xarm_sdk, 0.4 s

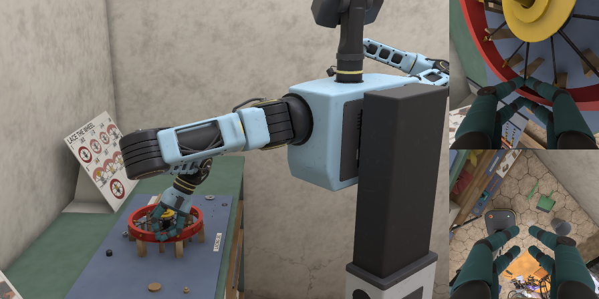R 332 -340 333, 0 0 -100, 1 -100 0, 13, tips 19 -14 131, 19 15 131, -19 15 131, -19 -14 131. L 353 373 87, 9 50 -86, -44 -75 -49, 0, tips 19 8 129, 19 -7 130, -19 -5 129, -19 6 129. Base. Camera -688 904 683, 77 -56 -30, -59 -81 -2
right.set_servo_cartesian([332.1, -340.5, 333.0, -179.9, 0.2, 0.3])
right.set_gripper_position(97)
right.move_thumb(19.0, -14.4, 130.7)
right.move_index(18.6, 14.5, 131.0)
right.move_middle(-18.6, 14.7, 130.6)
right.move_ring(-18.6, -14.0, 130.6)
left.set_servo_cartesian([352.7, 372.9, 86.8, -150.4, 8.9, -25.4])
left.set_gripper_position(0)
left.move_thumb(18.8, 7.8, 129.5)
left.move_index(18.6, -6.9, 129.6)
left.move_middle(-18.6, -4.8, 129.1)
left.move_ring(-18.6, 5.6, 128.9)
base.move(0.0, 0.0, 0.0)

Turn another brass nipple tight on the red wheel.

right.set_servo_cartesian([332.2, -340.3, 333.0, -180.0, 0.1, 0.3])
right.move_thumb(19.1, -13.7, 130.8)
right.move_index(18.6, 14.1, 131.0)
right.move_middle(-18.6, 13.8, 130.5)
left.set_servo_cartesian([350.9, 368.3, 83.8, -133.3, 1.3, -18.5])
left.set_gripper_position(1)
left.move_thumb(18.8, -6.1, 122.5)
left.move_index(18.6, 14.5, 117.7)
left.move_middle(-18.6, 14.9, 117.2)
left.move_ring(-18.6, -13.1, 118.0)
